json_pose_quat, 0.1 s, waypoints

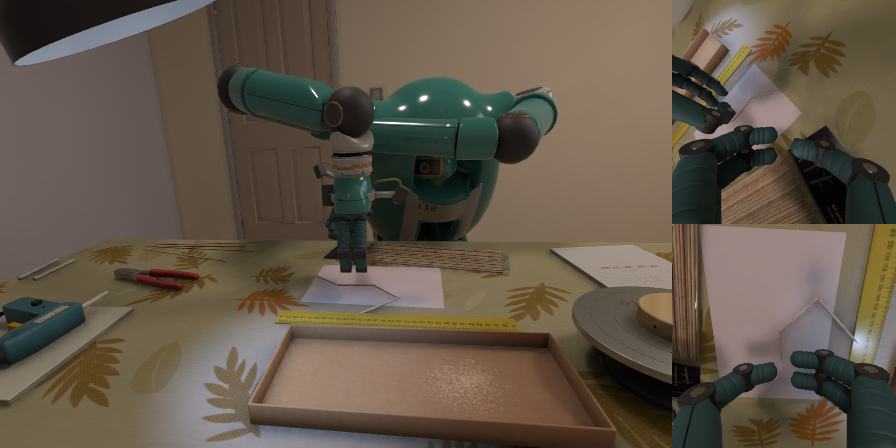R 523 -276 35, 0 -1 -100, 98 -19 0, 12, tips 0 -15 129, 12 14 130, -12 14 131. L 399 -287 44, 58 -23 -78, -77 -46 -43, 13, tips 0 15 129, 12 -14 131, -12 -14 131. Camera 1091 -333 266, -96 5 -27, 7 100 -6
{"right": {"position": [0.523, -0.276, 0.035], "rotation": [0.001, 0.770, 0.638, -0.003], "gripper": 0.012, "thumb": [0.000, -0.015, 0.129], "index": [0.012, 0.014, 0.130], "middle": [-0.012, 0.014, 0.131]}, "left": {"position": [0.399, -0.287, 0.044], "rotation": [0.064, -0.792, 0.514, -0.323], "gripper": 0.013, "thumb": [0.000, 0.015, 0.129], "index": [0.012, -0.014, 0.131], "middle": [-0.012, -0.014, 0.131]}}

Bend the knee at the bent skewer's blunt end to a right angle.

{"right": {"position": [0.522, -0.275, 0.031], "rotation": [0.001, 0.771, 0.637, -0.003], "thumb": [0.000, -0.015, 0.130]}, "left": {"rotation": [0.061, -0.792, 0.515, -0.324], "thumb": [0.000, 0.016, 0.130], "index": [0.012, -0.015, 0.130], "middle": [-0.012, -0.015, 0.130]}}
